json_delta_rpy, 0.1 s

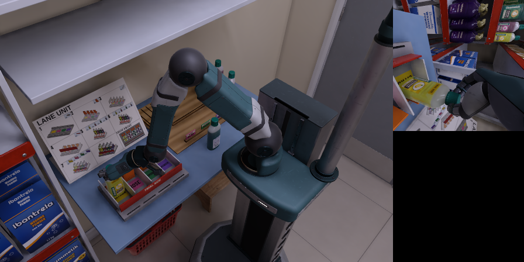R 407 -395 1044, -2 -76 -64, 100 0 -3, 25, tips 16 25 124, 21 66 125, 4 66 125. Base. Camera 677 352 2022, -47 -50 -72, -73 68 1

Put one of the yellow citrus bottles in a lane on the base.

{"arm": {"position": {"x": -0.1, "y": 0.1, "z": -0.7}, "grip": 0.11}}
